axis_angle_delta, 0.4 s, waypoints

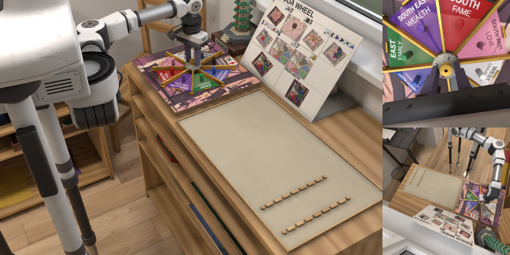R 621 479 64, -1 0 -100, -53 85 0, 31. Base. Camera 243 -871 939, 19 74 -65, 96 -29 -4

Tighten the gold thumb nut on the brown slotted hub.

position: 0.0 0.0 0.0; rotation: 0.01 0.00 1.00 50.6
base: 0.0 0.0 0.0
